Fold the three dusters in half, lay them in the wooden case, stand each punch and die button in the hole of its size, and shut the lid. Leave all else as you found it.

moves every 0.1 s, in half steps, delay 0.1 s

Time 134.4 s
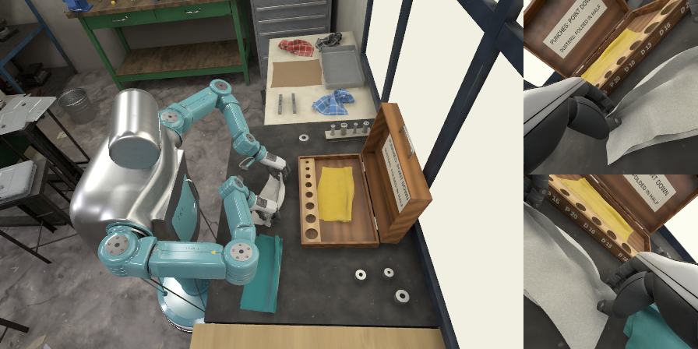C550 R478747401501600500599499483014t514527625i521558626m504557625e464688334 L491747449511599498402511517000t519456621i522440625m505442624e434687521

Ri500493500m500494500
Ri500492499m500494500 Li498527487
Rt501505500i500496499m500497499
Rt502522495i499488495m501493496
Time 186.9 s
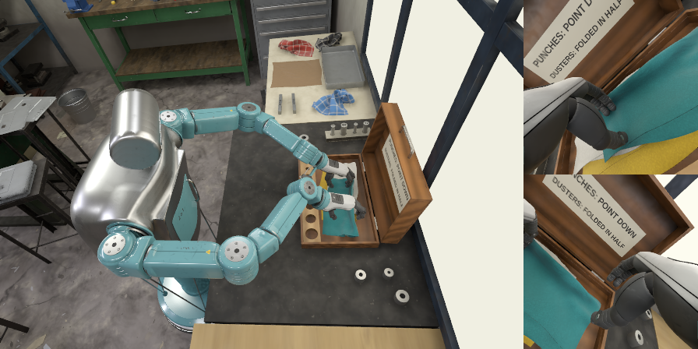C550 R545724385521598499598479494061t515509624i521585625m504585625e465675329 L549743431514599499401514506044t515484624i521425625m504424625e465692484

R500500500 L506504498t501509500i500495500m500496500
L506506498m500497500
L506504498t501509500i500494500m500495500
L504504499
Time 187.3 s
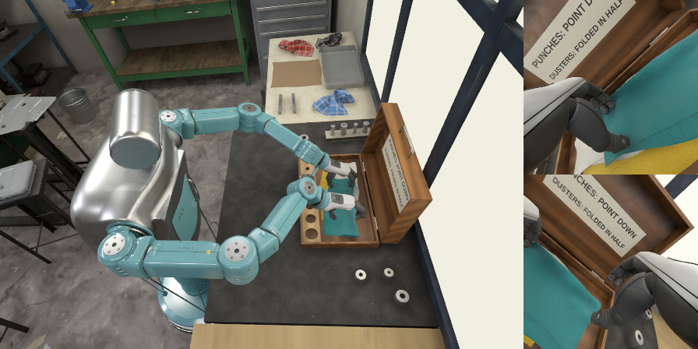C550 R544724385521598499598479494061t515509624i521585625m504585625e465675329 L550743431514599499401514506054t515489624i521420625m504420625e465692483

L504504499t501509500i500494500m500495500
L504504499i500495500m500496500
L507506500t501509500i500493500m500493500
L507506500i500494500
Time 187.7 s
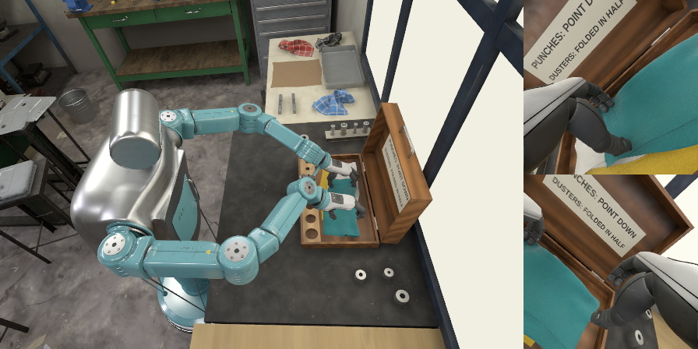C550 R544724385521598499598479494061t515509624i521585625m504585625e465675329 L551743431514599499401514506065t515495624i521414625m504416625e466692482

L506504498t501508499i500493500m500491500
L504504499i500498500m500496500
L504504499t501508499i500498500m500497500
L506504498
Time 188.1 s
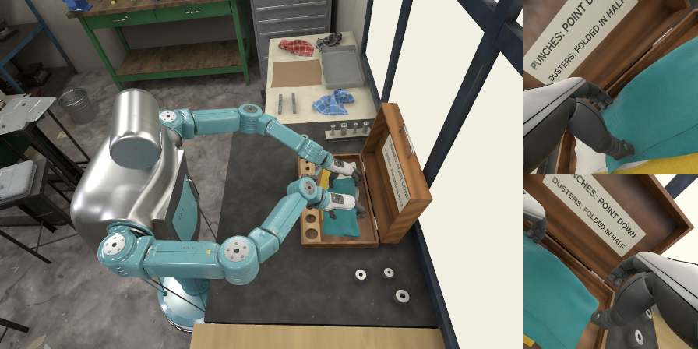C550 R544724385521598499598479494061t515509624i521585625m504585625e465675329 L553743431514599499401514506079t515501624i521407625m504407625e466692480

L506504498
L503504501t500502500
Lt500500501
Lt500499501
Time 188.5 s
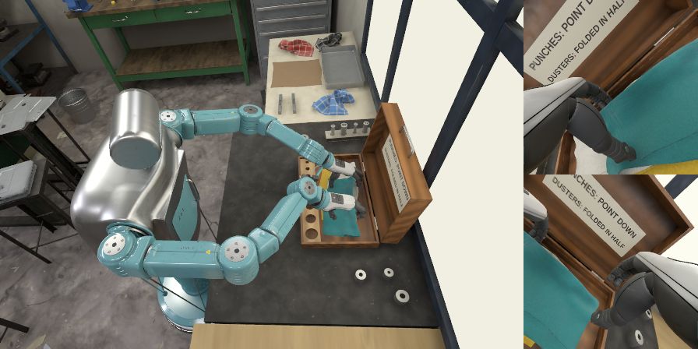C550 R544724385521598499598479494061t515509624i521585625m504585625e465675329 L554743431514599499401514506084t515505623i521406625m504407625e467691479

Lt500498500
Lt501497500
R500500500t500501500m500499500 L500500500t500498500i500502500m500501500
R498498497498500501500 L498488501t500497500i500499500m500499500
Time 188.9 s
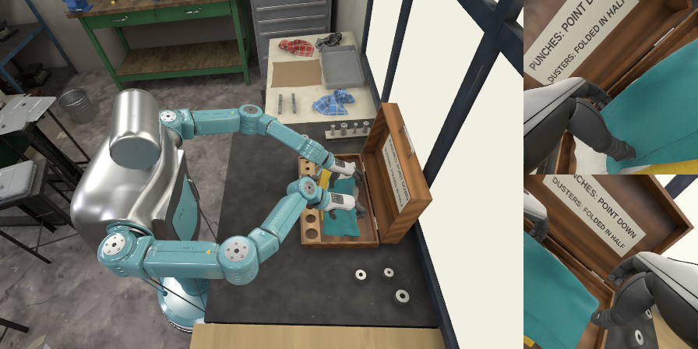C550 R544724385521598499598479494061t515509624i521585625m504585625e465675329 L554743431513599499401513506082t515504624i521406625m504407625e467691479

R495494489499500503500 L498474501501500497500t500494500i500504500m500504500
R491492479499500503500 L494456502t500493500i500505500m500505500
R488488470499500503500 L488448503501502497500t500494500m500505500
R483486456499502506500e492496458 L480448510502502499500t500493500i500503500m500502500
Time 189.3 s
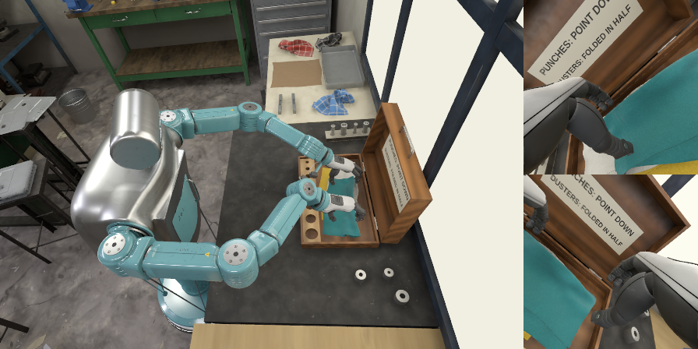C550 R543723382520598499598480494060t515510624i521585625m504584625e465674326 L553736431515599499401515506072t515497624i521411625m504411625e467690481

R481486441500506507500 L473452520501500502500t500498500i500501500
R476486427501508509500 L463458531501500504500t500499500i500501500m500501500
R475486418502508506500 L456464543501500504500
R478486414502506506500 L452470551501500504500
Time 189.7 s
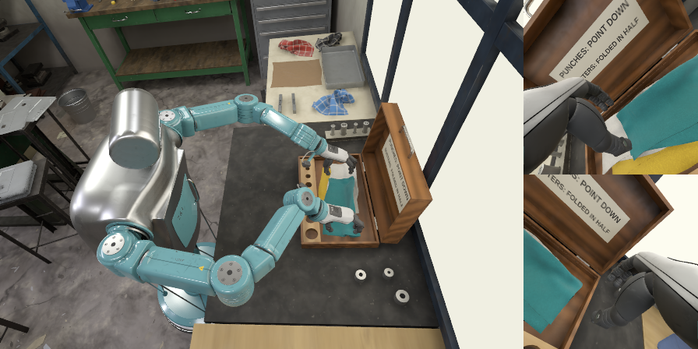C550 R538720369515599498598485490060t515510624i521585625m504584625e463672315 L546726436514599500401514507066t515494624i521412625m504412625e464685489

R480490415500506507500 L448476553501500504500
R486492421500506507500 L447486551500500507500e465486556
R492496429500506507500 L449494550e463486553
R497500433502508506500 L451500549501500504500e459490551
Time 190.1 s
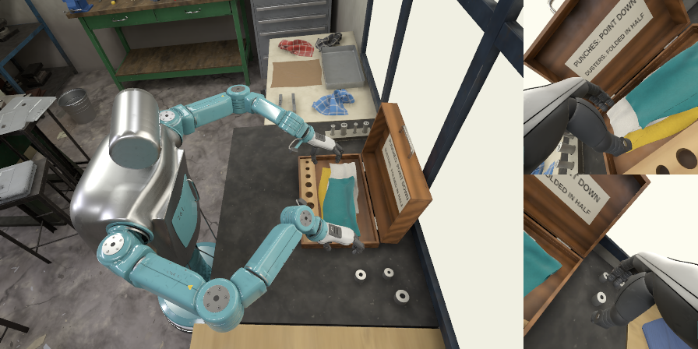C550 R535718352511599498598489485060t515510624i521585625m504584625e457670301 L535722447511599500401511507066t515494624i521413625m504412625e457683501

R498500435501508504500 L448502548501500504500
R499502436501508504500 L446502549500500507500
R501502440501508504500 L446500552
R504502440501508504500 L444500553501500504500
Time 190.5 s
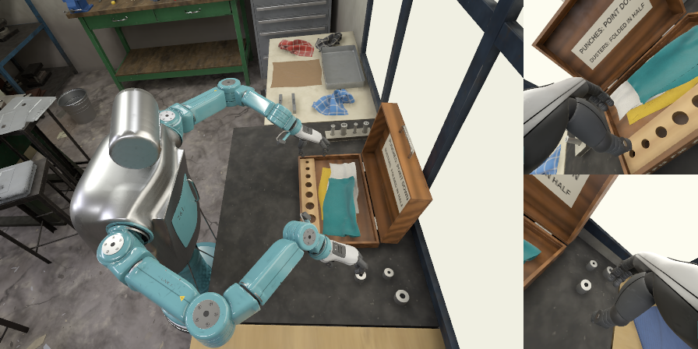C550 R534718338507600499598493479060t515510624i521585625m504584625e453670294 L524722457508600500401508507066t515494624i521413625m504412625e448681512

R504504440501506504500 L442502554502500506500
R508504442501506504500 L442504554500500507500
R511506443501508504500 L442504557
R513508446501508504500 L440506558501500504500
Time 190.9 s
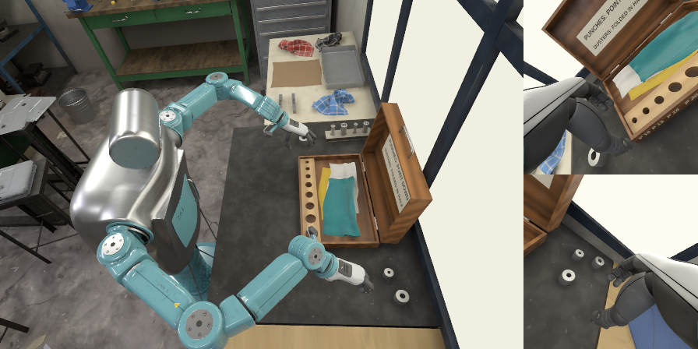C550 R535719326503600499597496475060t515510624i521585625m504584625e450670290 L512723469504600500400504507066t515494624i521413625m504412625e435679522

R513508451501508504500 L440506558502500506500
R515508457502506503500 L444506553
R515508464501506502500 L451506546501500504500
R512508475 L464504536
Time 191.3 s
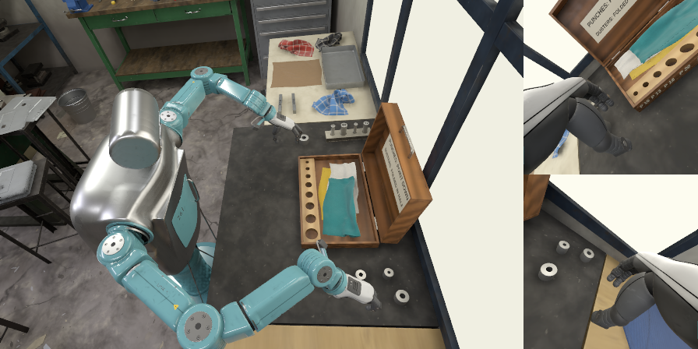C550 R538720316500600500595500470060t515510624i521585625m504584625e449671289 L499724481502600501400502507066t515494624i521413625m504412625e420675529

R509506485498502501500 L478504524499500503500
R506504491 L489504512
hold
hold
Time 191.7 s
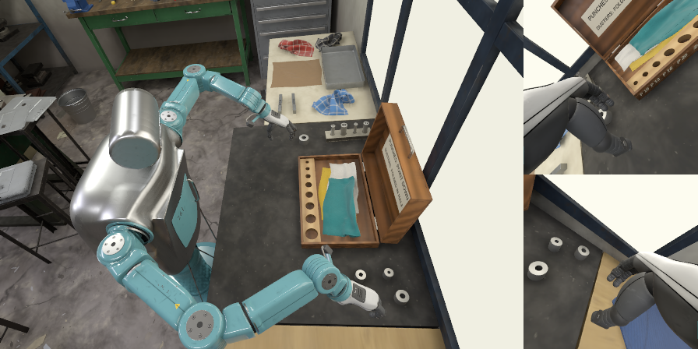C550 R540721312500600499595500468060t515510624i521585625m504584625e449671290 L495725485500600501400500507066t515494624i521413625m504412625e412673531

hold
B505504500
B516511500
B529519500
B539524500
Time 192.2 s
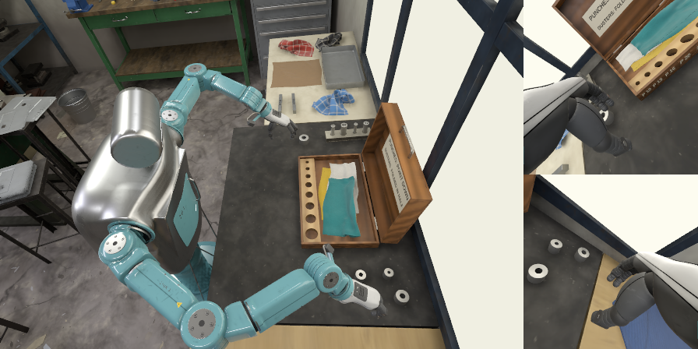C550 R542721314500600500595500468060t515510624i521585625m504584625e452671291 L497724487501600501400501507066t515494624i521413625m504412625e415673533

B542526500
R500500500 B537523499
B527517499
B513508500
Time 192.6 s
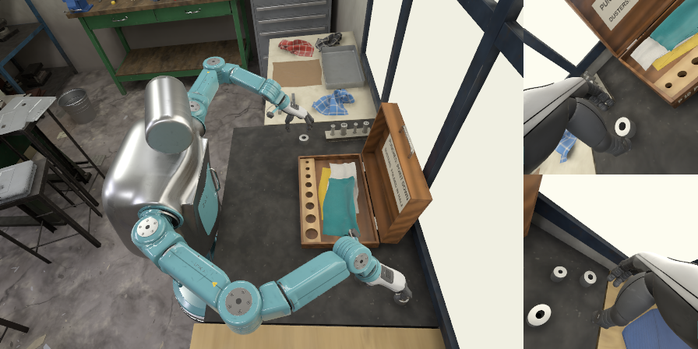C550 R561722324500600499595500468060t515510624i521585625m504584625e470671301 L516725497500600500400500507066t515494624i521413625m504412625e433673542

L496496498
hold
hold
hold
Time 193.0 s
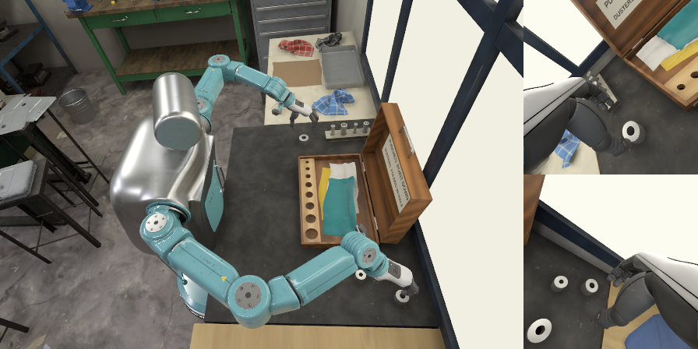C550 R563721326500600499595500468060t515510624i521585625m504584625e474671303 L519724498500600501400500507066t515494624i521413625m504412625e437673544

hold
hold
L498506501t500498500i500501500
L499514503t500494500i500503500m500502500
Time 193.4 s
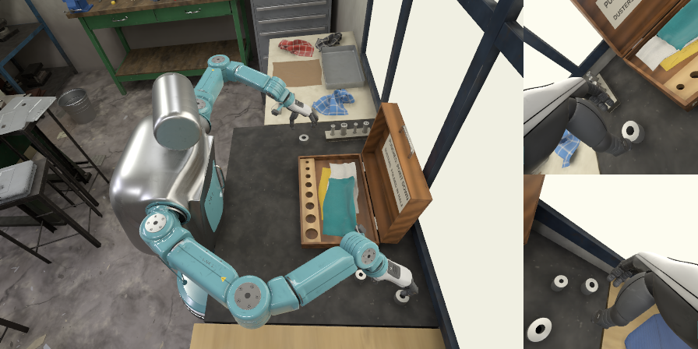C550 R563721326500600499595500468060t515510624i521585625m504584625e473671303 L519724498500600501400500507066t515494624i521413625m504412625e436673544

L501522504t500498500i500502500
L499528506
L499536506
L499540506
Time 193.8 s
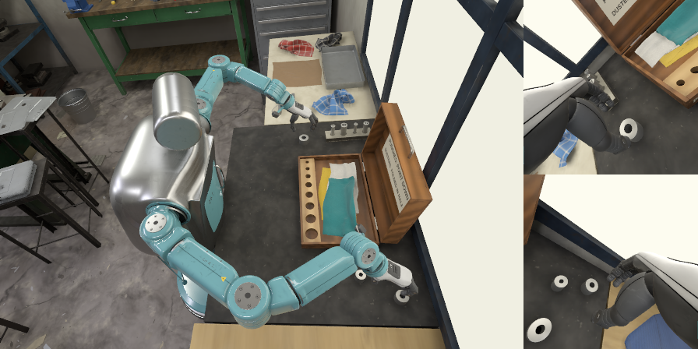C550 R564721326500600499595500468060t515510624i521585625m504584625e473671303 L519729499500600501400500507061t515491624i521415625m504414625e436673544

L499542503
L501542502
L500538500
L500532500
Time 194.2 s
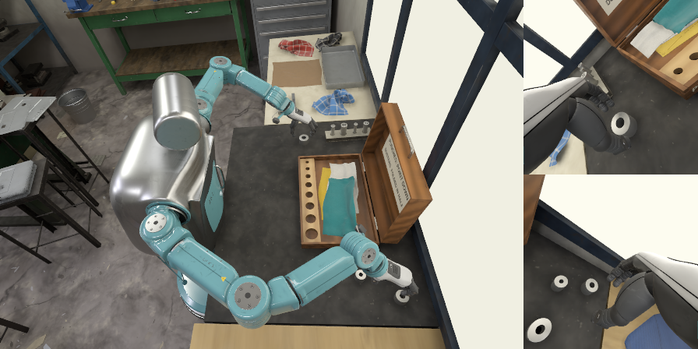C550 R564721326500600499595500468060t515510624i521585625m504584625e473671303 L519737500500600501400500507062t515491624i521415625m504414625e437675544

L500524500
L500516500500498500500
L500510500
hold
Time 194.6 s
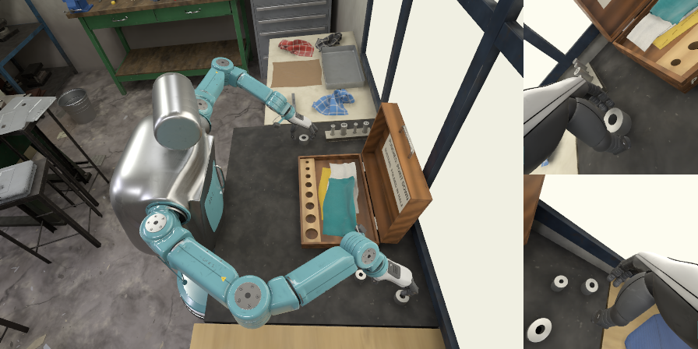C550 R564721326500600499595500468060t515510624i521585625m504584625e473671303 L519743500500600500400500507062t515491624i521415625m504414625e438676544

hold
hold
Lt500495500i500505500m500505500
hold
Lt500495500i500505500m500505500
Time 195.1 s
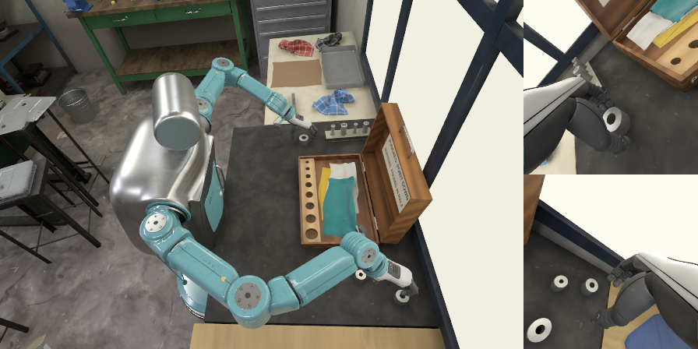C550 R564721326500600499595500468060t515510624i521585625m504584625e473671303 L519743500500600500400500506057t515489624i521417625m504417625e438676544

Lt500496500i500505500m500505500
Lt500496500i500505500m500505500
Lt500496500i500505500m500505500
Lt500496500i501500500m500505500
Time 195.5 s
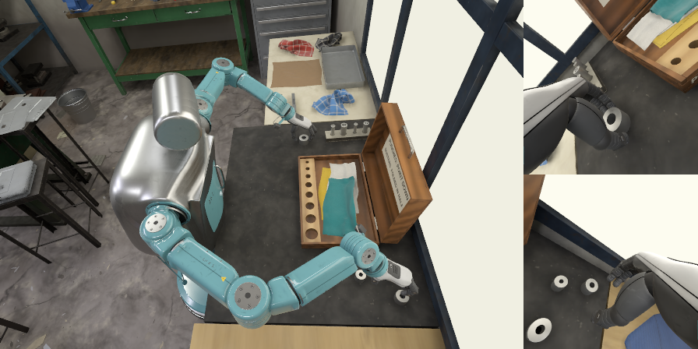C550 R564721326500600499595500468060t515510624i521585625m504584625e473671303 L519743500500600500400500506046t515484624i521423625m504422625e438676544

Lt500496500i500499500m500499500
Lt500496500i500499500m500498500
Lm500498500
Lt500497500
Lt499497500
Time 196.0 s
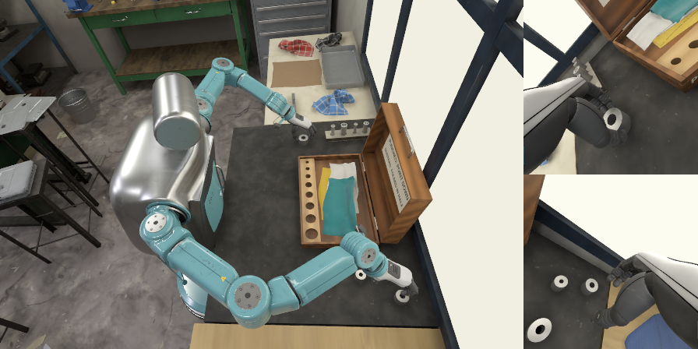C550 R564721326500600499595500468060t515510624i521585625m504584625e473671303 L519743500500600500400500506041t516479624i521423625m504422625e438676544

Lt499497500
Lt500499500i500502500m500501500
Lt500493498i500506499m500503499
Lt501486497i500510499m500505499
Lt501482496i500512498m500506499
Lt501483496
Lt501482496i499512498m500507499
Lt501482495i499513497
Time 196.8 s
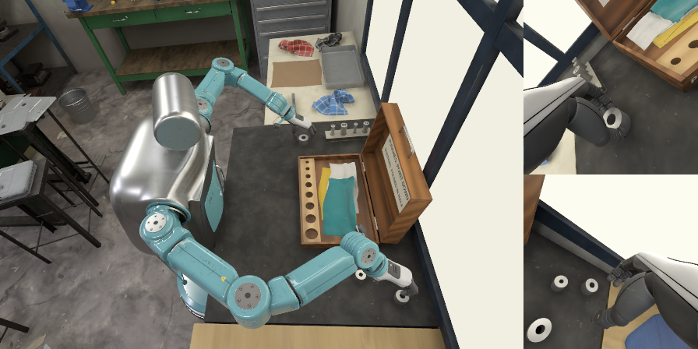C550 R564721326500600499595500468060t515510624i521585625m504584625e473671303 L519743500500600500400500506036t515476624i522426625m504424625e438676544

hold
Lm501507498
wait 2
L500484500
L499470498
L501454497
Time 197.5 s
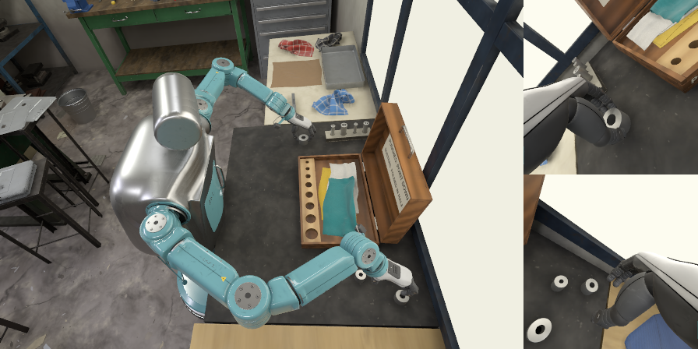C550 R564721326500600499595500468060t515510624i521585625m504584625e473671303 L519742500500600500400500506035t515476624i522426625m504425625e438676544

L499444491498502501500
L502444477
L500456460
L499466436
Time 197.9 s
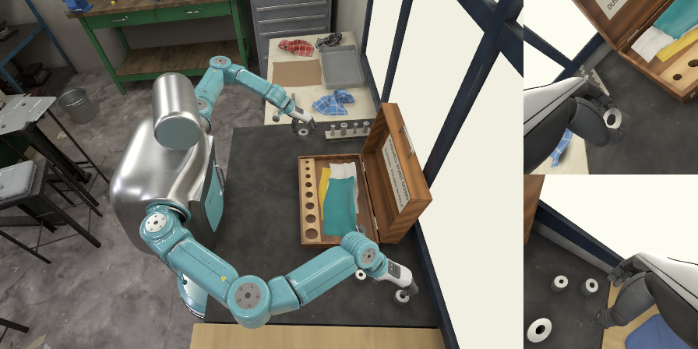C550 R564721326500600499595500468060t515510624i521585625m504584625e473671303 L519732498500600500400500507035t515476624i522426625m504425625e437674544

L499472417
L497482411
L496490414e565518475
L497496418e564516473
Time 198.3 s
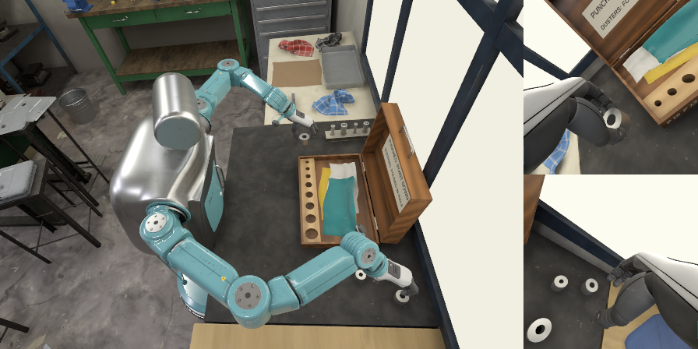C550 R564721326500600499595500468060t515510624i521585625m504584625e473671303 L519726482500600500400500507035t515476624i522426625m504425625e447678541

L496496421e565518465
L496498421e566520459
L496498421e566520455
L496498421e565518450
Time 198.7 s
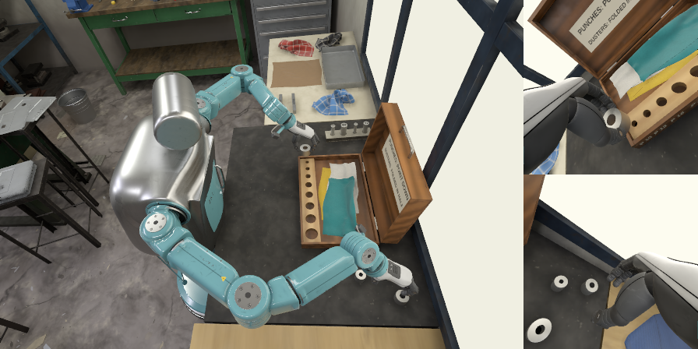C550 R564721326500600499595500468060t515510624i521585625m504584625e473671303 L518726465500600500400500507035t515476624i522426625m504425625e461681533

L495498420e566516443
L495496420
L495498420
L495498420
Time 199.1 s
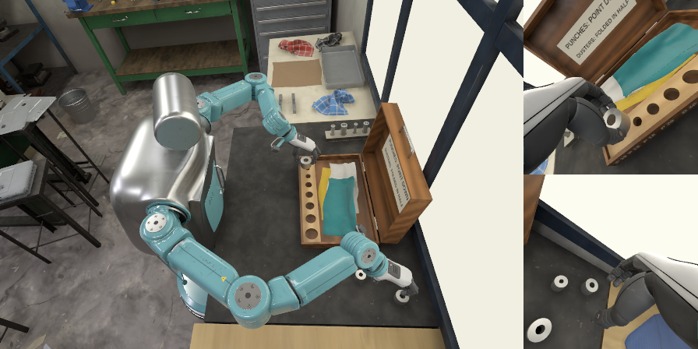C550 R564721326500600499595500468060t515510624i521585625m504584625e473671303 L517726448500600500400500507035t515476624i522426625m504425625e475685521

L495498420
L495496420
L495496420t502481495i499511498e542502422
L495498420e537500421
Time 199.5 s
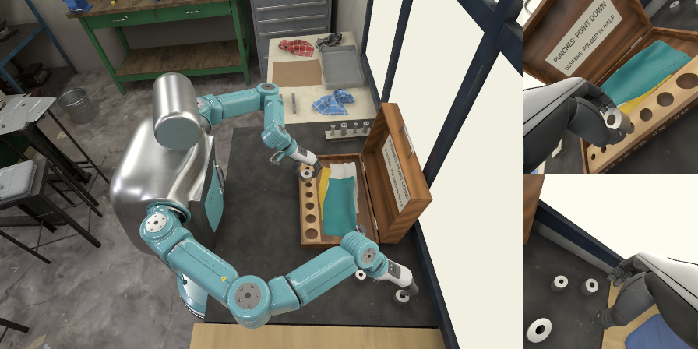C550 R564721326500600499595500468060t515510624i521585625m504584625e473671303 L516726431499600500400499507035t515476624i522426625m504425625e486688506

L494500421e530502418
L494498421499500498500e524502420
L494498421e520502420
L495500420e516500418
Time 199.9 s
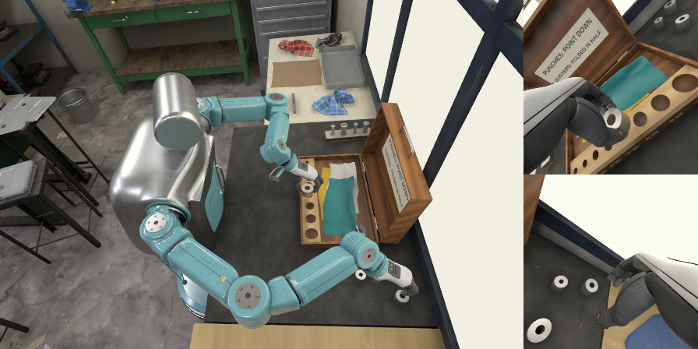C550 R564721326500600499595500468060t515510624i521585625m504584625e473671303 L515726414500600500400500507035t516476624i522426625m504425625e493689489

L495502420e514488422
L494504421e510476424
L493504423e506482425
L495504429e500494431
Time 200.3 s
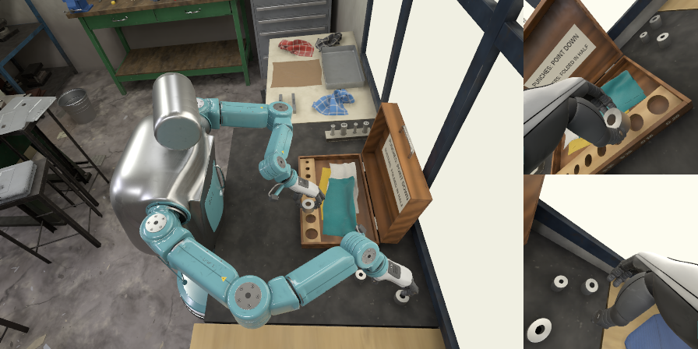C550 R564721326500600499595500468060t515510624i521585625m504584625e473671303 L514726397500600500400500507035t516476624i522426625m504425625e495686472

L496504438e497498440
L498502453
L498500468
L499500484
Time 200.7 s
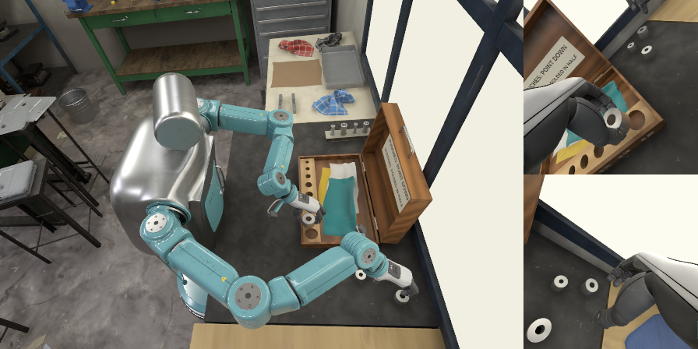C550 R564721326500600499595500468060t515510624i521585625m504584625e473671303 L513728384500600500400500507035t516476624i522426625m504425625e495686459

hold
hold
hold
L502500499
L504504495
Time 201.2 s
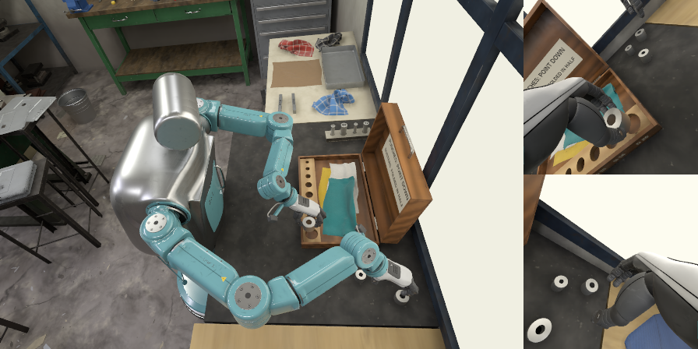C550 R564721326500600499595500468060t515510624i521585625m504584625e473671303 L513728382500600500400500507035t516476624i522426625m504425625e495686457

L505510492503500501500e498496489
L506514491504500499500e500492488
L507518493e498496489
L504522495502500499500e497504492
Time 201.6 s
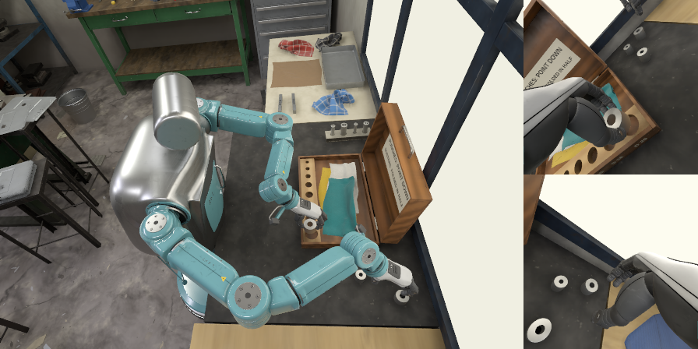C550 R564721326500600499595500468060t515510624i521585625m504584625e473671303 L514730381500600501400500507035t516476624i522426625m504425625e494685455

L503520498
L502518499
L500514500
L500510500
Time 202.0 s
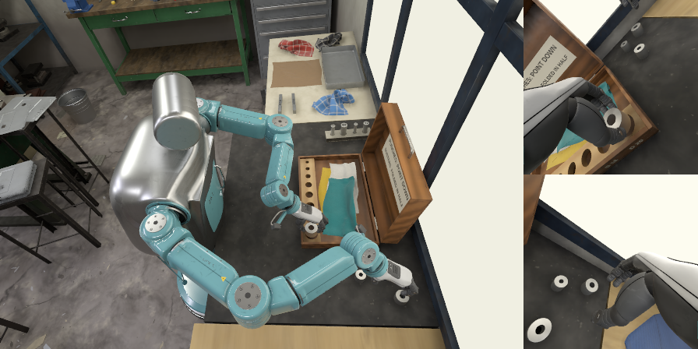C550 R564721326500600499595500468060t515510624i521585625m504584625e473671303 L515735380500600502400500507035t516476624i522426625m504425625e494687454

L500504500
hold
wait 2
L499500498
L499502498
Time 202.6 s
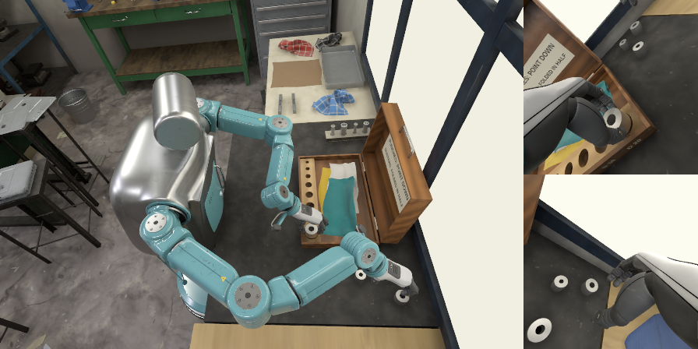C550 R564721326500600499595500468060t515510624i521585625m504584625e473671303 L515736380501600502400500507035t516476624i522426625m504425625e494688454

L500504500
L500504500
L500504500
L500504500
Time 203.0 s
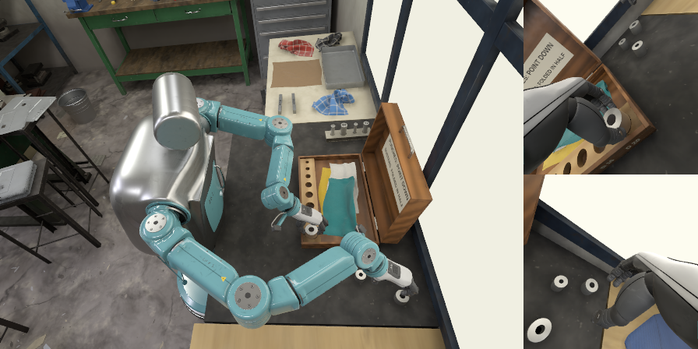C550 R564721326500600499595500468060t515510624i521585625m504584625e473671303 L515737380501600502400500507035t516476624i522426625m504425625e493688454

L500504500
L500504500
L500504500
L500504500
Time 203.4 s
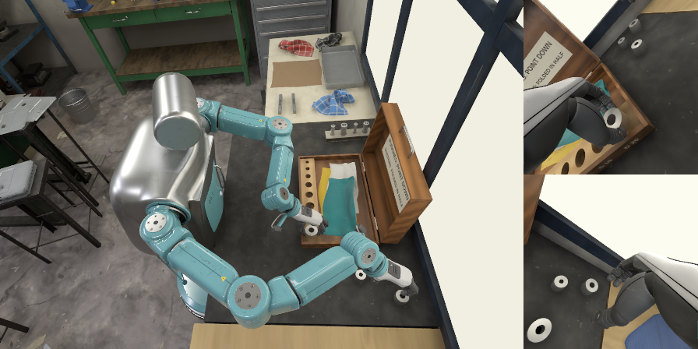C550 R564721326500600499595500468060t515510624i521585625m504584625e473671303 L515739380500600502400500507035t516476624i521426625m504425625e493689454

L500504500
L498504501
L497506499
L500498500
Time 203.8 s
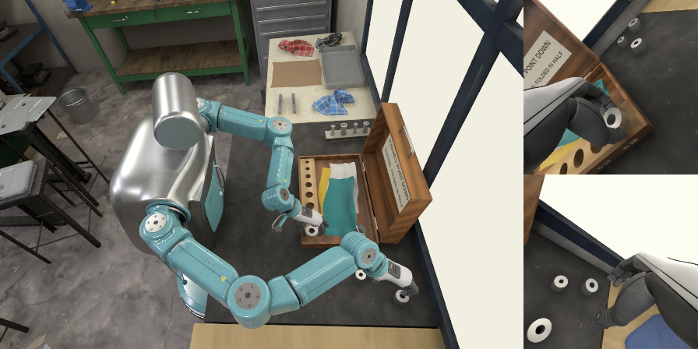C550 R564721326500600499595500468060t515510624i521585625m504584625e473671303 L515739380501600502400500507035t516475624i522426625m504425625e493689454

hold
hold
L497498499
hold
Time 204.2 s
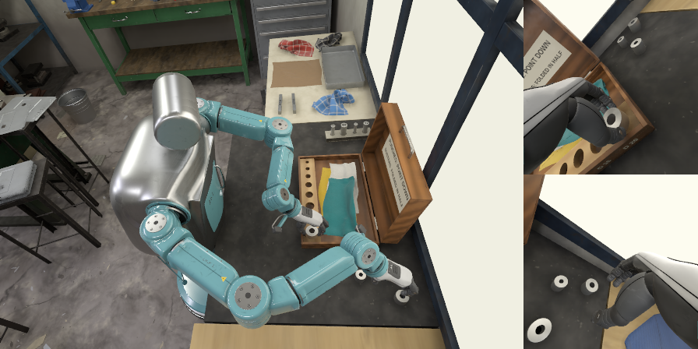C550 R564721326500600499595500468060t515510624i521585625m504584625e473671303 L515739380500600502400500507035t516475624i522425625m504424625e493689454

hold
Lt501487497i499510498m501506498
L500496500t500496499i500503499m500502499
L502496499t500501500i500499500m500499500
L502494499t500501500i500499500m500499500
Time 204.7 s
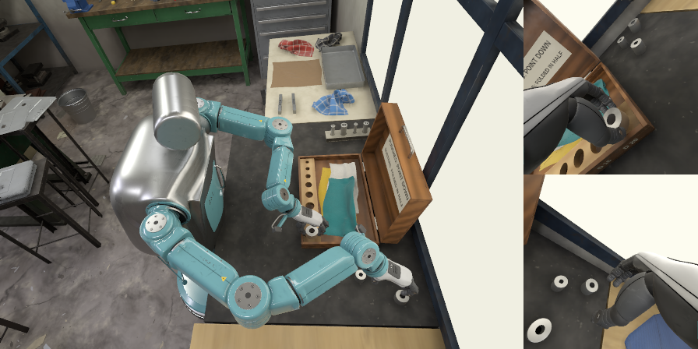C550 R564721326500600499595500468060t515510624i521585625m504584625e473671303 L515739380500600502400500507036t516476624i522425625m504424625e493689454

L502494499t500502500i500498500m500498500
L501492502t500502500i500497500m500498500
L501484502t500507500i500496500m500497500
L498470501i500499500m500499500
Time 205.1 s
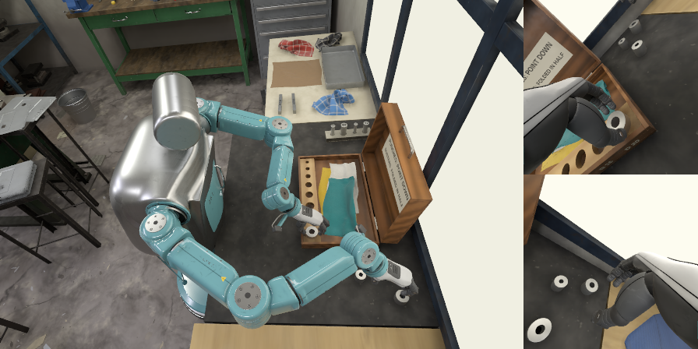C550 R564721326500600499595500468060t515510624i521585625m504584625e473671303 L515737380501600502400500507041t516478624i522422625m504421625e493689454

L498456504t500505500m500501500
L497450509t500503500e509462506
L498466508e508466505
hold
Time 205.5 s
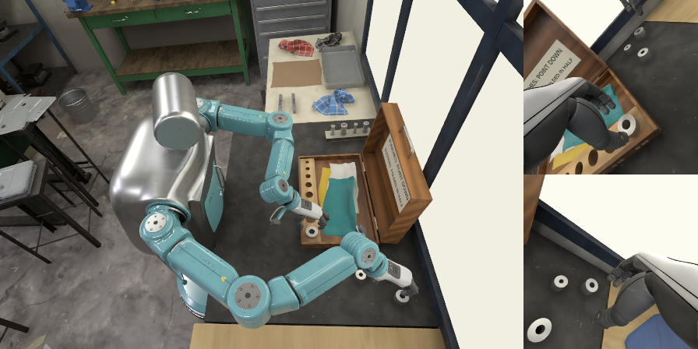C550 R564721326500600499595500468060t515510624i521585625m504584625e473671303 L515728381501600502400501507047t516484624i522421625m504422625e495684455

hold
Li499500500
hold
Ri500499500m500499500 L501496504i500501500m500501500
R503500501 L501492516500498500500t500495500i500504500m500502500
R506500498 L504486531500496500500t500498500i500502500
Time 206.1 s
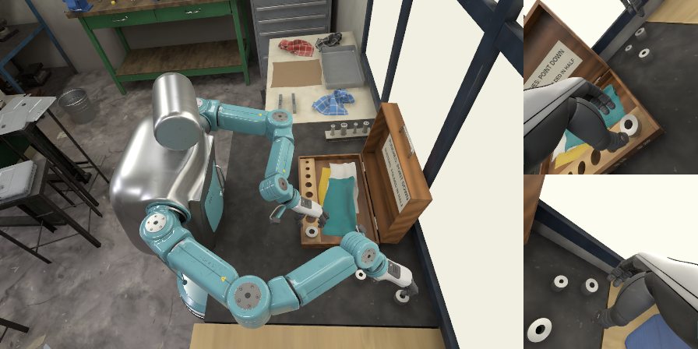C550 R564721326500600499595500468059t515510624i521585625m504584625e473671303 L515728381501600502400500507047t515484624i521422625m504422625e495682456

R509502499i500499500 L506480546500494500500t500497500i500502500
R510502501 L509474558500492500500t500490499i500507499m500504499
R512502500 L511472569498492501500t500498500i500502500m500501500
R512502500 L515472574498492501500t500492499i500506499m500503499e504474569
